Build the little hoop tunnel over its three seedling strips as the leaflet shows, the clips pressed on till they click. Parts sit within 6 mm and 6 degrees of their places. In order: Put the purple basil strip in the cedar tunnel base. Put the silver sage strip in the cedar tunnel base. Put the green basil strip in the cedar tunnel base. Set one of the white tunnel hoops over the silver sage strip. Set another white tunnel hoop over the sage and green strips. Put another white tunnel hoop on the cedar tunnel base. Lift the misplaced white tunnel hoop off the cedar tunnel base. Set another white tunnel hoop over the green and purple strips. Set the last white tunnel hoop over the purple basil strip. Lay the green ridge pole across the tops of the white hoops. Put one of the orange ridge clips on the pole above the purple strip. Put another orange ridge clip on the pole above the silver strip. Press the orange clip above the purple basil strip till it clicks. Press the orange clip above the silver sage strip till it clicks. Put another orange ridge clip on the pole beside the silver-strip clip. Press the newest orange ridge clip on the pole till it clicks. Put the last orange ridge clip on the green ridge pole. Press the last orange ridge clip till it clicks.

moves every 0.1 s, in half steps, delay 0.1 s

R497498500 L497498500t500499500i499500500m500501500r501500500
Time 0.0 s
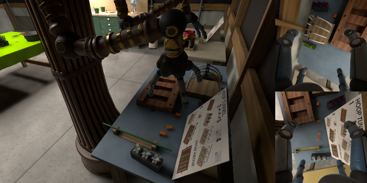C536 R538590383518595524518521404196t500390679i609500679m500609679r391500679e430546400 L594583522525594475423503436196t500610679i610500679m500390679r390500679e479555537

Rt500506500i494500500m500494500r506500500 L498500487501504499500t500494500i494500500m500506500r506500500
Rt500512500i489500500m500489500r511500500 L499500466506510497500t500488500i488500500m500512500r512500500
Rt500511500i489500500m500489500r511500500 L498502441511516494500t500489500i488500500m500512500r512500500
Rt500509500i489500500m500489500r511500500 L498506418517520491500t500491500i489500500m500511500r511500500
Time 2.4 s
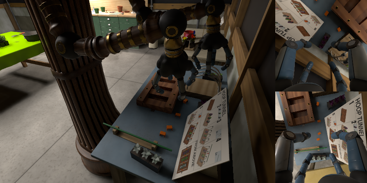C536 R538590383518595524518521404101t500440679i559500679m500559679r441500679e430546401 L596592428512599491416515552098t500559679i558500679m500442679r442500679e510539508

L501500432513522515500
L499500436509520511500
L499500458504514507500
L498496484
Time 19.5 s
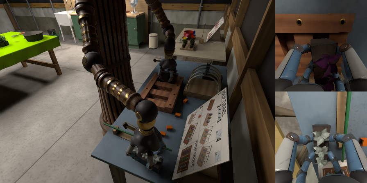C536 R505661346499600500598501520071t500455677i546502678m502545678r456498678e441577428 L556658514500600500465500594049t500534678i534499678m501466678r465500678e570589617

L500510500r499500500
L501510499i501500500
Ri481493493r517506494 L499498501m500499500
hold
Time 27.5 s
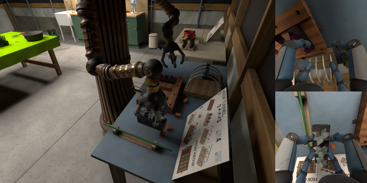C536 R515640390500600499597501526072t500454678i546501678m501545678r455499678e435596452 L573635532525594477510521597100t500560679i559500679m500440679r441500679e586558647

R523492610e503520547 L568510547515528484500
R520494601503496500500e506518544 L569510535517526488500
R518494591e498512528 L567508525515524490500
R517492590501496501500e484500499 L570508516515526490500
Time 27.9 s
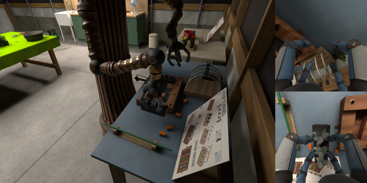C536 R521638414500600499596501529072t500454678i546501678m501545678r455499678e436601464 L588637542532593480533509594100t500560679i559500679m500440679r441500679e594541652

R519492600501494501500e478492479 L580508509515530490500
R520494607e482492478 L586510499515532490500
R520498610503496500500e491496483 L590510489515532492500
R520504607503494500500e501500501 L589510482516532498500
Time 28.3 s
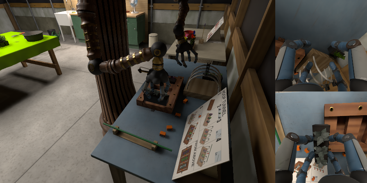C536 R526637435499600499595501532072t500454678i546501678m501545678r455499678e432601464 L606640544535592483553496585100t500560679i559500679m500440679r441500679e604527646

R520514604e511508524 L586508476517530505500
R515528586503496500500 L578506472519528512500e546442425
R506540552 L573504467517526516500e535462431
R499532521 L568504465516526521500e529472431
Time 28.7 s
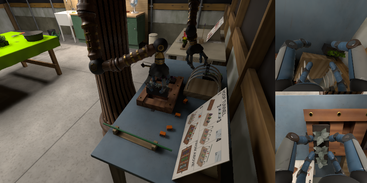C536 R531642458499600499593501536072t500454678i546501678m501545678r455499678e432604471 L627643538527596488573488567100t500560679i559500679m500440679r441500679e617511627

R497514506 L567502464516524524500e523492431
L567504461515524525500
R497498500 L571506457513526524500
L569506455510524518500
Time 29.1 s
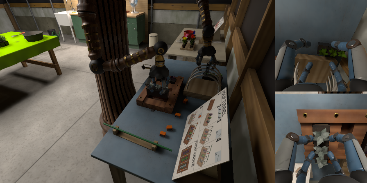C536 R531645459499600500593501536072t500454678i546501678m501545678r455499678e432604472 L640644532510599496585494553100t500560679i559500679m500440679r441500679e620510616

L558506459505522513500
L539502473502516507500
L515498490
hold
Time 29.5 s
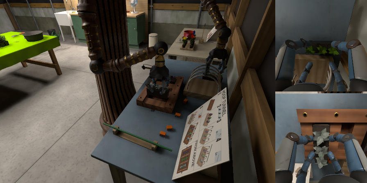C536 R531645459499600500593501536072t500454678i546501678m501545678r455499678e432604472 L653646523498600500592502538100t500560679i559500679m500440679r441500679e622514602

hold
hold
hold
hold
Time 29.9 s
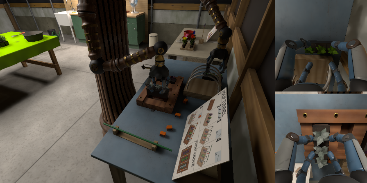C536 R531645459499600500593501536072t500454678i546501678m501545678r455499678e432604472 L653646523499600500592501538100t500560679i559500679m500440679r441500679e622514602

R496500499 L499498499
R494500497
hold
hold
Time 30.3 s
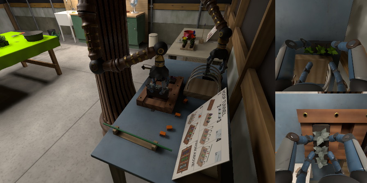C536 R531645459499600500593501536072t500454678i546501678m501545678r455499678e432604472 L653646522499600500592501538100t500560679i559500679m500440679r441500679e622515602

hold
R496504502 L494520503500500497500
R496512502 L489542506t500497500i497500500m500502500r503500500e497528486
R496522502 L487554505t500491500i491500500m500508500r509500500e495536482
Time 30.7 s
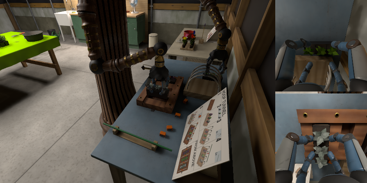C536 R531646459499600500593501536072t500454678i546501678m501545678r455499678e432604472 L653649523500600500592500538100t500560679i559500679m500440679r441500679e622516602

R497532500 L493554502t500488500i487500500m500512500r512500500e494540480
R496540499 L496544502500502497500t500487500i487500500m500512500r512500500
R497538500 L497528500t500489500i489500500m500512500r512500500
R496530502 Lt500499499i498500499m500501500r501500499
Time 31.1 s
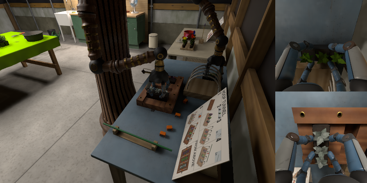C536 R531654459499600500593501536072t500454678i546501678m501545678r455499678e431605475 L652660523500600500593500537077t500547679i547500679m499451679r452499679e621523599

R496520502 L496504502500500500500t500495498i493499497m502508498r508502497
Lt500490495i485498494m502515494r516503494
R497500500 Lt500485494i480498492m503521492r522503492
R497498500 Lt500486495i481498493m503520493
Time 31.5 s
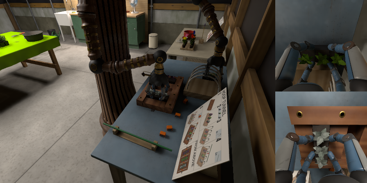C536 R531658459499600500593501536072t500454678i546501678m501545678r455499678e430606476 L652661523501600500593500537073t500545678i544501678m498453678r453498678e621524598

Li482497494r520504493
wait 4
R496496502 Li483495494m504519494r520505493
hold
R496498502
Lm505519494r520506493
